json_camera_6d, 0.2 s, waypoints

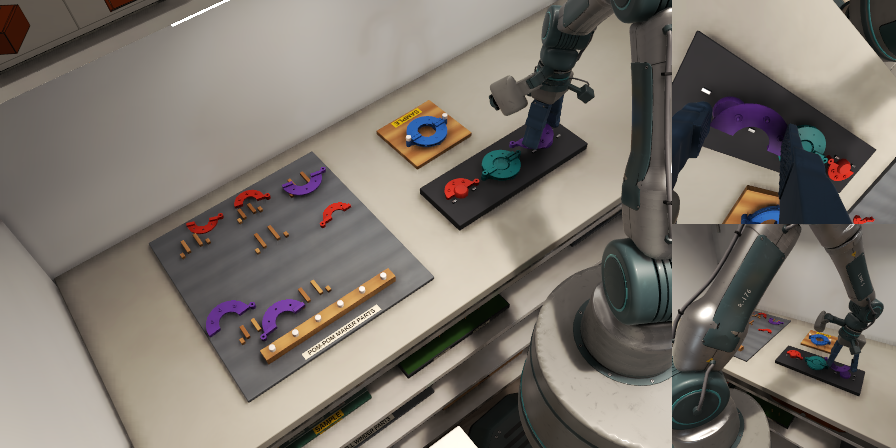R 409 -174 1350, -6 75 66, -63 49 -60, 75. Base. Camera 1074, -11 -61 -78
{"arm": {"position": [0.409, -0.174, 1.350], "rotation": [0.771, 0.454, -0.447, -0.634, 0.485, -0.602], "gripper": 0.075}, "base": [0.000, 0.000, 0.000]}

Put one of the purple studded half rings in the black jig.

{"arm": {"position": [0.445, -0.177, 1.373], "rotation": [0.785, 0.435, -0.440, -0.617, 0.498, -0.609], "gripper": 0.071}, "base": [0.001, 0.000, 0.000]}
